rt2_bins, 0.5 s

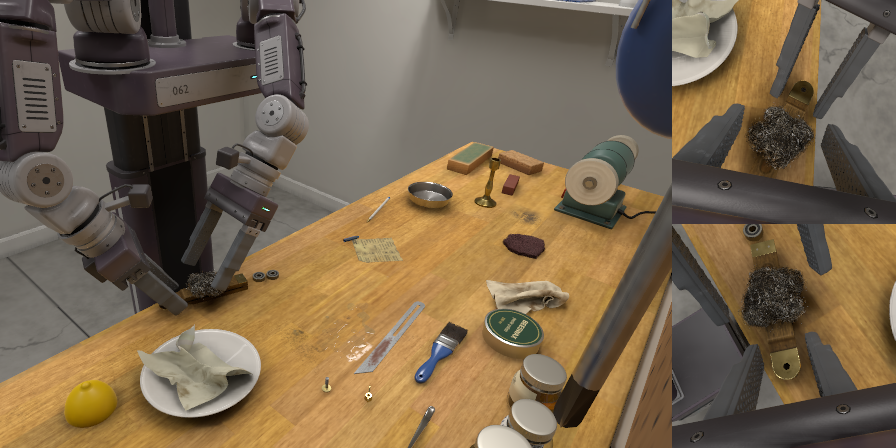R 400 -328 919, 18 50 -85, 94 -34 0, 42. L 419 -276 953, -6 -58 -81, -100 10 0, 76. Camera 949 -641 1395, -53 69 -49, 77 63 6

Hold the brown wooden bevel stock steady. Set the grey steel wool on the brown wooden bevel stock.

0 128 128 136 128 128 128 144 123 168 173 128 128 128 78
